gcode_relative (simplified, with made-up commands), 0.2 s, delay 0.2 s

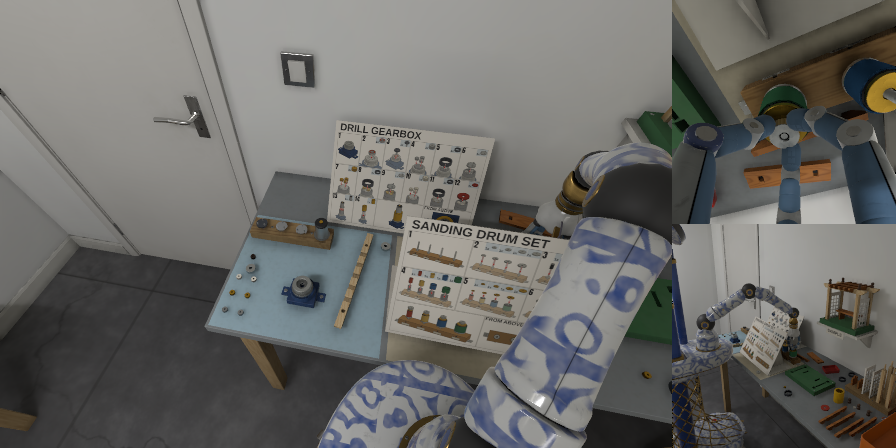R 579 -233 110, 1 0 -100, 77 64 0, 20, tips 0 -17 145, 17 2 145, -12 15 145. Base. Camera 15 166 780, 61 13 -78, 20 -98 0

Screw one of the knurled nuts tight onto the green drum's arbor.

G91 G1 X0.3 Y0.1 Z0.9 A-0.1 B0.1 C-5.1 S5.0
M100 (index) -0.9 2.9 0.0
M100 (middle) -0.5 -2.7 0.1
